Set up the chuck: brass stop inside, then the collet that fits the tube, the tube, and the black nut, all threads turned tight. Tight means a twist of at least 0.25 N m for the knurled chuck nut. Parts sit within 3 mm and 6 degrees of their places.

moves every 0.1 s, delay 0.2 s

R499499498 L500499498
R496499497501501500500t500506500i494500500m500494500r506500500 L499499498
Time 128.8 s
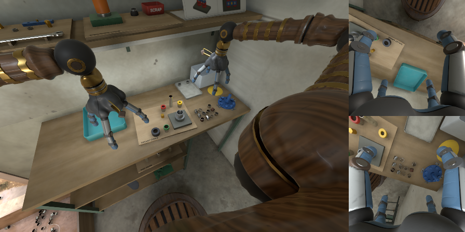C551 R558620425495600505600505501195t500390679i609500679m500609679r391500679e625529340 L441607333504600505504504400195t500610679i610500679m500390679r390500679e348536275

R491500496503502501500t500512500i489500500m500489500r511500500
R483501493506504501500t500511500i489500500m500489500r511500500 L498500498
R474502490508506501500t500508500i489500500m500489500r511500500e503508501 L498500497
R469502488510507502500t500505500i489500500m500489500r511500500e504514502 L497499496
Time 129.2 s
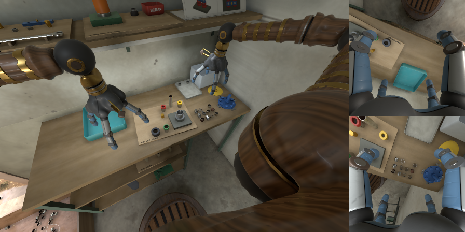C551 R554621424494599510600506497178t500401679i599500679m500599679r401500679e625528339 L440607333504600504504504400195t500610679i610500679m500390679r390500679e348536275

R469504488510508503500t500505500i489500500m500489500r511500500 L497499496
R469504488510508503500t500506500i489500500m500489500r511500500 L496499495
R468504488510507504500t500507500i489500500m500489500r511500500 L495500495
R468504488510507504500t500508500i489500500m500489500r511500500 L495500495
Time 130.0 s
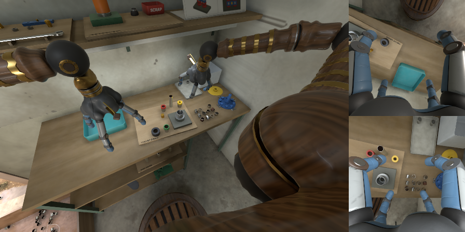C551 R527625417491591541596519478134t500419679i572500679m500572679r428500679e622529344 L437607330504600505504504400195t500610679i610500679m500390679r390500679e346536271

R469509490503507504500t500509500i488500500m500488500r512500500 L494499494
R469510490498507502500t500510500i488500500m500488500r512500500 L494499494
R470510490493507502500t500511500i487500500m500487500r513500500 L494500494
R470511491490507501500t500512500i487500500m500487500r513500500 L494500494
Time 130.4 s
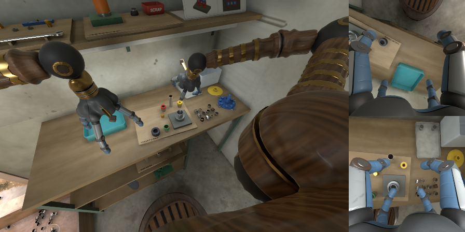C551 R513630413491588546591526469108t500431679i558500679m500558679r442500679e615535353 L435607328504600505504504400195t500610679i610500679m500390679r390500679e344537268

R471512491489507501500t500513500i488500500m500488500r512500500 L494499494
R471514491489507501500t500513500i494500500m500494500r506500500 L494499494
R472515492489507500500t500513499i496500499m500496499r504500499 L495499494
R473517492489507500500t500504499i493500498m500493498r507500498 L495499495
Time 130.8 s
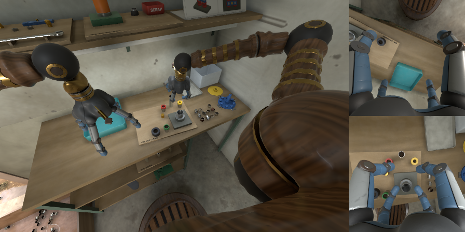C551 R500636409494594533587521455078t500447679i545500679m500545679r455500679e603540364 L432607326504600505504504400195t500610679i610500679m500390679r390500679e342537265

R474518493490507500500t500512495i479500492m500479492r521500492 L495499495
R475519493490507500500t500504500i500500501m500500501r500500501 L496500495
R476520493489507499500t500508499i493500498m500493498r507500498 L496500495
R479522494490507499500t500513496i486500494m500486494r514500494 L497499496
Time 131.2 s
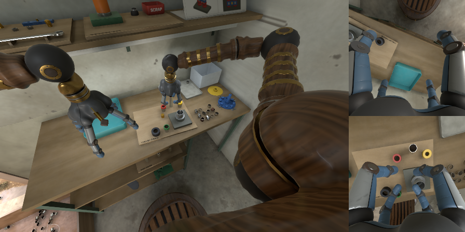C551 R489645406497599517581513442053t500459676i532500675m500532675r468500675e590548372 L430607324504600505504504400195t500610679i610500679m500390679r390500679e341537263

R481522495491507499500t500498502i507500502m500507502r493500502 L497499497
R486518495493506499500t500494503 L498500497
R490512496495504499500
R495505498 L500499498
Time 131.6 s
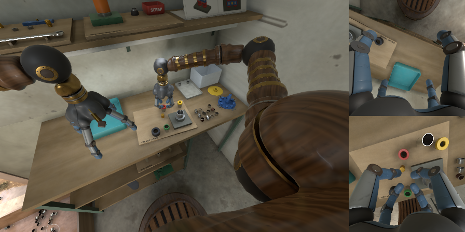C551 R481654403500600503575502433056t500460678i536500677m500536677r464500677e579556377 L429607323504600504504504400195t500610679i610500679m500390679r390500679e341537261

R499501498
hold
hold
hold
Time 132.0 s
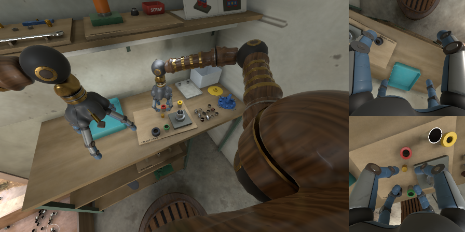C551 R480656403500600501574500432065t500458679i542500679m500542679r458500679e577557377 L429607323504600504504504400195t500610679i610500679m500390679r390500679e340537261

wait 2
L500499497
R500498498
hold
R500499499
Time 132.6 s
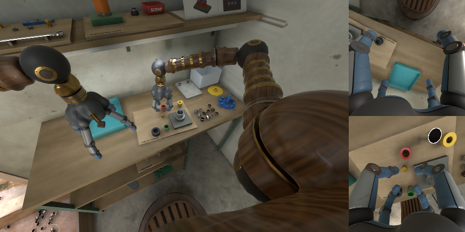C551 R480656403500600501574500432065t500458679i542500679m500542679r458500679e577557377 L429607323504600504504504400195t500610679i610500679m500390679r390500679e340537261

hold
R499500499t500504500i497500500m500497500r504500500
R498504498t500505500i495500500m500495500r505500500
R497510497t500505500i495500500m500495500r505500500
R496519496t500505500i495500500m500495500r505500500
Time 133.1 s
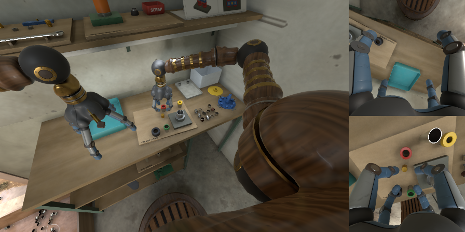C551 R479657403500600501574500432059t500461679i540500679m500540679r461500679e577558377 L429607323504600504504504400195t500610679i610500679m500390679r390500679e340537261

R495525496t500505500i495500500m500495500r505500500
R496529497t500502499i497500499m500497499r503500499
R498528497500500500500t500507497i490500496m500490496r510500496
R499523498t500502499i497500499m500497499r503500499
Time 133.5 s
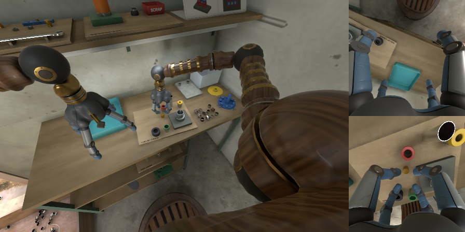C551 R477666402500600500574500432049t500466679i535500679m500535679r466500679e574564379 L429607323504600504504504400195t500610679i610500679m500390679r390500679e340537261

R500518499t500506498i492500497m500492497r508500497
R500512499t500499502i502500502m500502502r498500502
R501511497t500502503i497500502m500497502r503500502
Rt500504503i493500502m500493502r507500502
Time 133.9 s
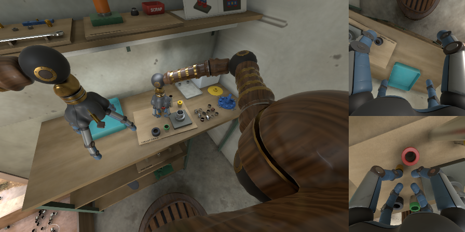C551 R477674402500600501573501432035t500473675i528500676m500528676r472500676e573568379 L429607323504600505504504400195t500610679i610500679m500390679r390500679e340537261

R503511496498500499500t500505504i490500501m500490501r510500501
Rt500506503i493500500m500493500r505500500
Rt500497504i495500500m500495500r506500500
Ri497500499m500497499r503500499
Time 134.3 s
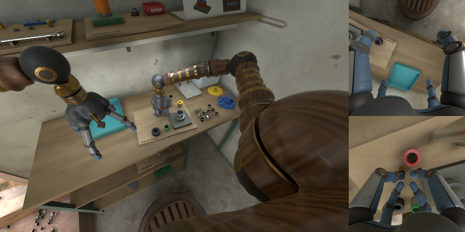C550 R476675403499600502573502432015t500487673i522500679m500522679r478500679e573569379 L429607323504600505504504400195t500610679i610500679m500390679r390500679e340538261

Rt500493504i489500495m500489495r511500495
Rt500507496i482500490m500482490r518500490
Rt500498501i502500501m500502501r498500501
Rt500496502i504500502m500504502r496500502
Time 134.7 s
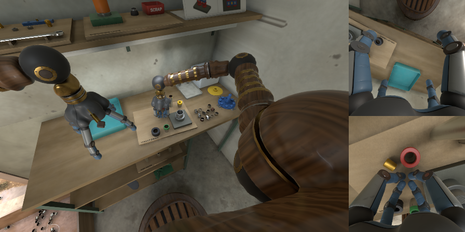C551 R477678402500600500573500432011t500484677i514500676m500514676r486500676e572570379 L429607323504600504504504400195t500610679i610500679m500390679r390500679e340537261

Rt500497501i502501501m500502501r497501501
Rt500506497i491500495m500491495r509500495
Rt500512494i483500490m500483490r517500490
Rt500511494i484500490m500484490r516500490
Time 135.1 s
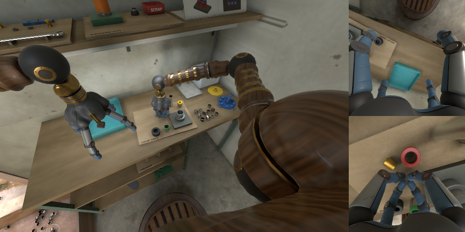C551 R477677402500600500573500432012t500483677i514500677m500514677r486500677e572570379 L429606323504600505504504400195t500610679i610500679m500390679r390500679e340537261

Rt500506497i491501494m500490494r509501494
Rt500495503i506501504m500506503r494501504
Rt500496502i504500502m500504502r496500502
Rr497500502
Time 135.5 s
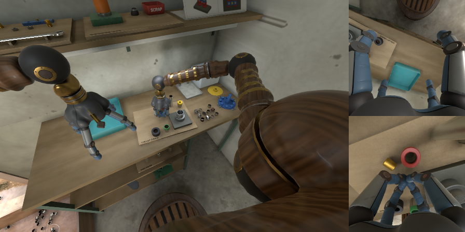C551 R477677402500600500573500432006t500486676i511499675m500511675r489499675e572570379 L429607323504600504504504400195t500610679i610500679m500390679r390500679e340537261

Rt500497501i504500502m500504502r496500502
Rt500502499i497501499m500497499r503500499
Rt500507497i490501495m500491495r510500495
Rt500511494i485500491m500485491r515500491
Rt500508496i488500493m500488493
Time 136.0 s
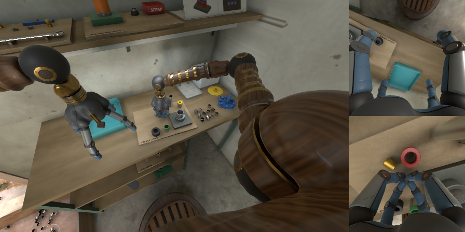C551 R477677402500600500573500432006t500486676i510500675m500512676r489499675e572570379 L429607323504600504504504400195t500610679i610500679m500390679r390500679e340537261

R500497499t500492503i512500504m500510504r489501504
R500493499t500488503i515500504m500514504r485501504
R500487500500499500500r486500504
R498481501500495500500
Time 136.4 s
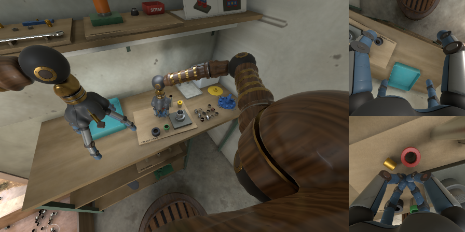C551 R477676402500600500573500432017t500481678i517500677m500518678r483500677e573569379 L429607323504600504504504400195t500610679i610500679m500390679r390500679e340537261

R494477503500491500500
R490476506500487500500r499500500
R489477508500484500500
R488478509500483500500
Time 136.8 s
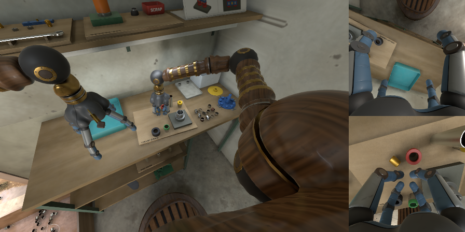C551 R475667404500600500582500442030t500475678i524500679m500525679r475500679e571564379 L429607323504600504504504400195t500610679i610500679m500390679r390500679e340537261

R488478510500483500500
R487479509500483500500
R487479509500483500500
R488479510500484500500
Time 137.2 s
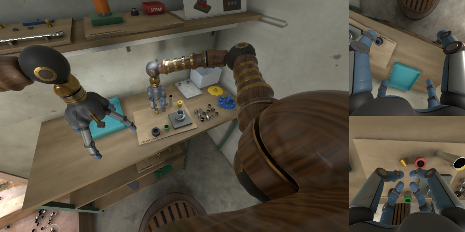C551 R469658408500600500594500466030t500475678i525500679m500525679r475500679e566560380 L429607323504600504504504400195t500610679i610500679m500390679r390500679e340537261

R488480509501485500500
R491485506501488500500
R495490504500493500500
R498495501500497500500
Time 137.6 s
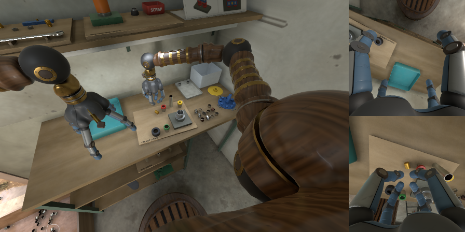C551 R464649413500600500599500489030t500475678i525500679m500525679r475500679e562557381 L429607323504600504504504400195t500610679i610500679m500390679r390500679e341537261

hold
hold
R500499499
Rt500494503i508500503m500505502r492500503
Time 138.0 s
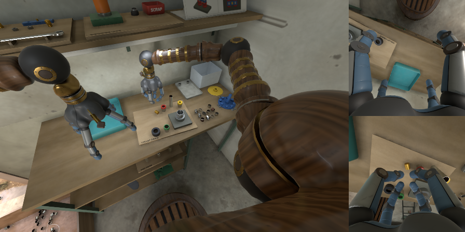C551 R464649413500600500600500490030t500475678i525500679m500525679r475500679e561556381 L429607323504600504504504400195t500610679i610500679m500390679r390500679e340537261

Rt500472508i540500509m500527507r461500509
Rt500448507i582500501m500557506r418500501
Rt500432499i599500483m500572499r401500483
Rt500446494i579500473m500559493r421500473
Rt500468492i539500480r460500480
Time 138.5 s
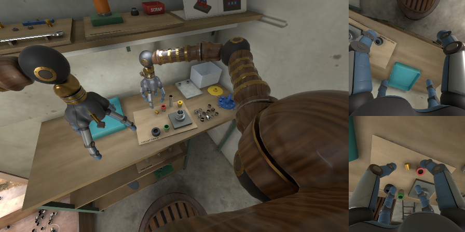C551 R464649413500600500600500490156t500412685i614500678m500587685r385500678e561556381 L429607323504600504504504400195t500610679i610500679m500390679r390500679e340537261

Rt500486495i516500489r485500490
Rt500494498i510500492r493500494
Rt500498499
Rt500501500r494500495
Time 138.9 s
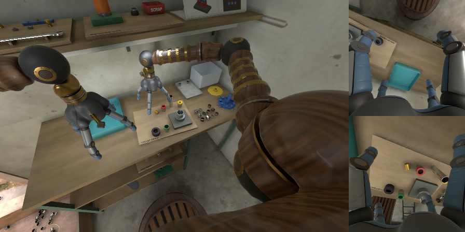C551 R464649413500600500600500490195t500390679i644500660m500609679r359500662e561556381 L429607323504600504504504400195t500610679i610500679m500390679r390500679e340537261

Rt500511500m500494500
R501499499500499500500t500513500m500489500
R501500499500497500500t500511500m500489500
R500500499500496500500t500507500m500490499
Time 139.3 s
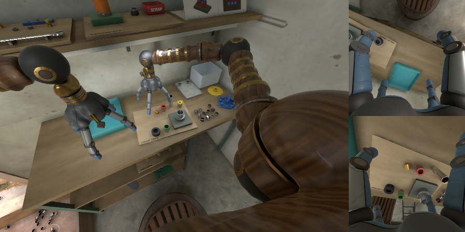C551 R464649413500600500600500491184t500400679i646500658m500603679r354500658e561556381 L429607323504600504504504400195t500610679i610500679m500390679r390500679e340537261

R500500499500496500500t500505500m500490499
R500500499500494500500t500505500m500489500
R500501499500493499500t500506500m500488500
R500502499500492499500t500507500m500488500
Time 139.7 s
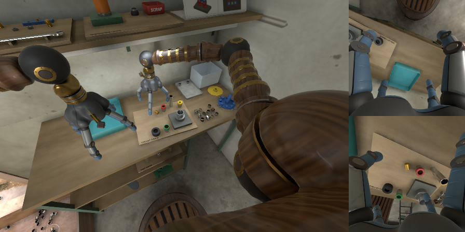C551 R464649413500600500600500498162t500408679i646500658m500589679r354500658e561557381 L429607323504600504504504400195t500610679i610500679m500390679r390500679e340537261

R500502499499491500500t500507500m500488500
R501502499499491500500t500508500m500488500
R501503499500490499500t500508500m500488500
R500504499500489499500t500508500m500488500
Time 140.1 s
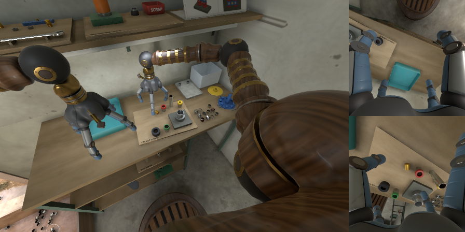C551 R464651413501600499599499512138t500417679i646500658m500575679r354500658e560558381 L429607323504600504504504400195t500610679i610500679m500390679r390500679e341537261

R500504499499489500500t500508500m500488500
R500504499499488500500t500508500m500488500
R501505499500488499500t500509500m500488500
R501506499500488499500t500511500m500488500
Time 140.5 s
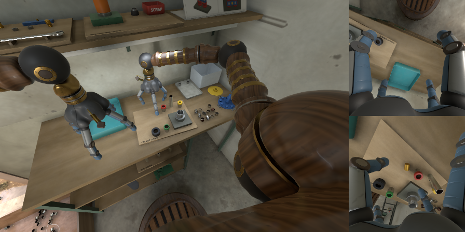C551 R463653413502600498595498532110t500429679i646500658m500559679r354500658e559559381 L429607323504600504504504400195t500610679i610500679m500390679r390500679e340537261

R500506498499488500500t500512500m500488500
R500506498499488500500t500512500m500488500
R500506499499488499500t500512500m500488500
R500506499499488499500t500512500m500488500
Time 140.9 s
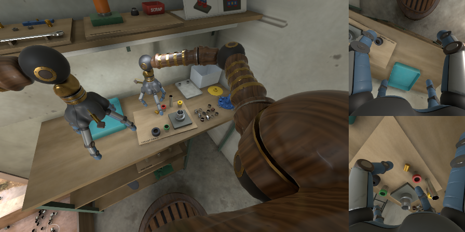C551 R464656413503600497588498547085t500442679i646500658m500546679r354500658e558561381 L429607323504600504504504400195t500610679i610500679m500390679r390500679e340537261

R500506499499488500500t500512500m500488500
R500507499500488500500t500512500m500494500
R500507499500489500500t500513500m500494500
R500506499499490500500t500513500
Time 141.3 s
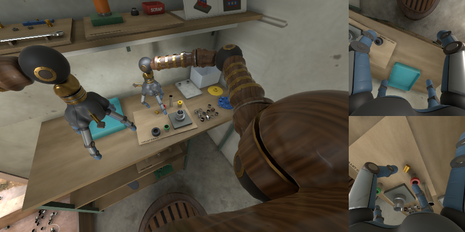C551 R463660413505600497576498564054t500459679i646500658m500533679r354500658e556563381 L429607323504600504504504400195t500610679i610500679m500390679r390500679e340537261

R501506499499491500500t500502499m500495498
R501506498499491500500t500506497i498500502m500488495r503500502
R500505498499492500500t500502499i500500499m500498499r500501500
R500505499499493500500t500508498i499500501m500493497r502500501
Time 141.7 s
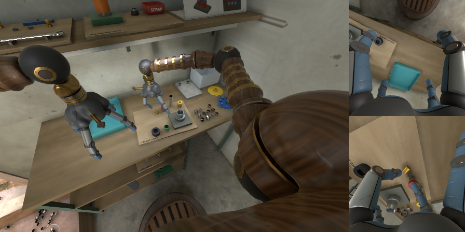C551 R463663413505600496566500575036t500468677i645500659m500524676r356500659e556565381 L429607323504600504504504400195t500610679i610500679m500390679r390500679e341537261

R500504499500494500500t500511496i496500504m500489494r507500506
R500503499500495500500t500513494i493500505m500483491
R500502499500497500500t500496503i504500497m500509504r496500497
R501501499500498500500
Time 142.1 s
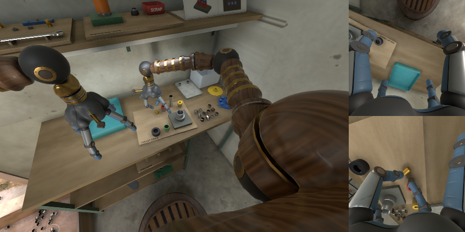C551 R463665413506600495560500580012t500481673i638500664m500512670r361500664e555567382 L429607323504600504504504400195t500610679i610500679m500390679r390500679e341537261

hold
Rr498500498
hold
Rm500501501
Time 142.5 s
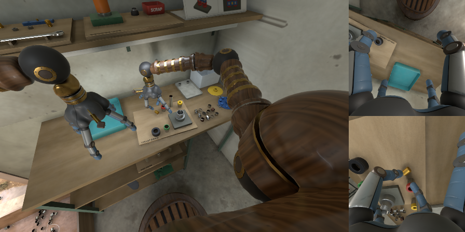C551 R464665413506600495559500581038t500471679i646500658m500528678r355500659e555567382 L429607323504600504504504400195t500610679i610500679m500390679r390500679e341537261

Rr498500498
R500503499r497500497
R500509499
R500516499
R500521499
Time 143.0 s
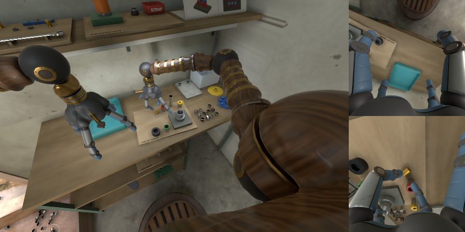C551 R463667413506600495559500581039t500471679i646500658m500529679r356500660e554568382 L429607323504600504504504400195t500610679i610500679m500390679r390500679e341537261

R500522499
R501520499m500499500r498500498
R501516500t500506500m500493500
R501511500t500512500m500488500
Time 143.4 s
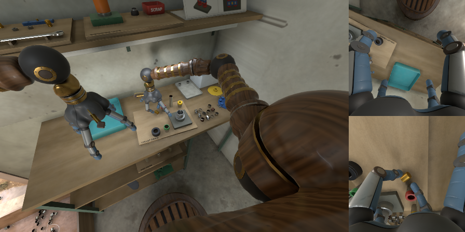C551 R463677413506600495559500581039t500471679i646500658m500529679r357500660e553574381 L429607323504600504504504400195t500610679i610500679m500390679r390500679e341537260

R501506499t500512500m500489500r497500497
Rt500503498i498500502m500494497r498500498
Rt500502498i493500506m500494496r501500501
Rt500505498m500491496r502500502
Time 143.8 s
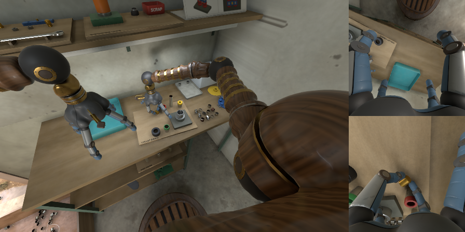C551 R464680413506600495559500581022t500479679i645500658m500521679r358500661e552575381 L429607323504600504504504400195t500610679i610500679m500390679r390500679e341537261

Rt500506498i492500506m500493498r503500502
R500499498i492500506r503500502
R499499496i493500505r503500502
R497498494i493500504r505500504
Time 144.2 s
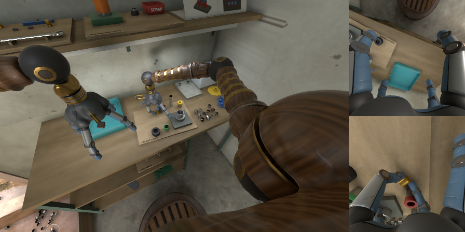C551 R464680413506600495559500581021t500480679i636500665m500520680r362500664e552575381 L429607323504600504504504400195t500610679i610500679m500390679r390500679e341537261

R496498491i495500503m500492496r506500504
R495497489
R495496488
R496496488r503500501
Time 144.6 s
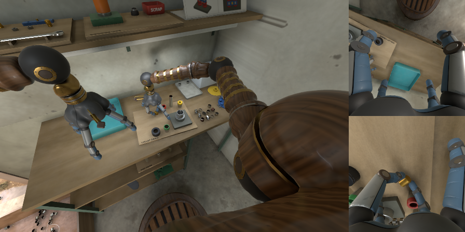C551 R461679409506600496559500581021t500480679i629500670m500520680r369500669e552575381 L429607323504600504504504400195t500610679i610500679m500390679r390500679e341537261

R497496488
R498496490
R500496492
R502496494
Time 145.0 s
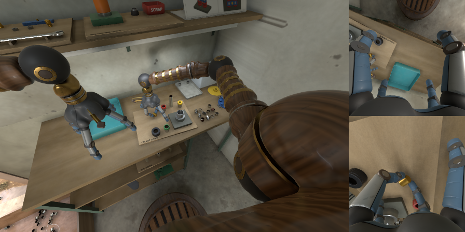C551 R460678405506600496559500581021t500480679i629500670m500520680r371500670e552574381 L429607323504600504504504400195t500610679i610500679m500390679r390500679e341537261

R504497495
R505497495
R505497496e500504500
R505498496e500504500
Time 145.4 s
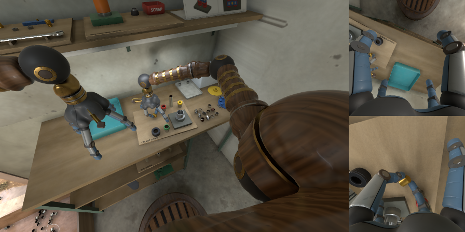C551 R461678403506600496559500581021t500480679i629500670m500520680r371500670e553573381 L429607323504600504504504400195t500610679i610500679m500390679r390500679e341537261

R505499496e500503500
R504499496e500503500
R504499496500500499500
R504499496
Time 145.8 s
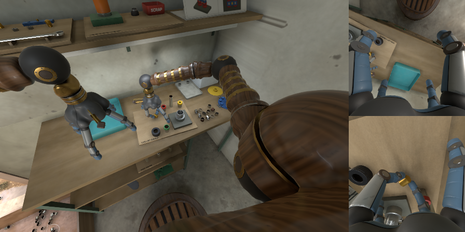C551 R463678402506600496559500581021t500480679i629500670m500520680r371500670e556574381 L429607323504600504504504400195t500610679i610500679m500390679r390500679e340537261

R504499497
R504500497
R503500497
R503500497
